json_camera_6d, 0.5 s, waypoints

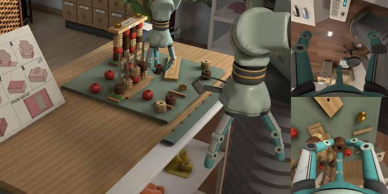R 49 -114 1721, -3 88 48, 21 47 -85, 33, tips 0 -25 146, 21 12 146, -21 12 145. L 182 97 917, -3 88 48, -19 -47 86, 142, tips 0 82 147, 71 -41 147, -71 -41 147. Base. Camera 826, 3 -88 -48
{"right": {"position": [0.049, -0.114, 1.721], "rotation": [0.977, -0.075, 0.202, 0.213, 0.474, -0.855], "gripper": 0.033, "thumb": [0.000, -0.025, 0.146], "index": [0.021, 0.012, 0.146], "middle": [-0.021, 0.012, 0.145]}, "left": {"position": [0.182, 0.097, 0.917], "rotation": [-0.981, 0.064, -0.184, -0.193, -0.473, 0.859], "gripper": 0.142, "thumb": [0.000, 0.082, 0.147], "index": [0.071, -0.041, 0.147], "middle": [-0.071, -0.041, 0.147]}, "base": [0.000, 0.000, 0.000]}

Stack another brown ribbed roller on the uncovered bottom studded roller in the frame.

{"right": {"position": [-0.030, -0.198, 1.650], "rotation": [0.991, -0.035, 0.128, 0.129, 0.477, -0.869], "gripper": 0.018, "thumb": [0.000, -0.009, 0.139], "index": [0.000, -0.001, 0.135], "middle": [0.000, 0.001, 0.134]}, "left": {"position": [0.181, 0.097, 0.917], "rotation": [-0.981, 0.063, -0.185, -0.193, -0.474, 0.859], "gripper": 0.142, "thumb": [0.000, 0.082, 0.147], "index": [0.071, -0.041, 0.147], "middle": [-0.071, -0.041, 0.147]}, "base": [0.000, 0.000, 0.000]}
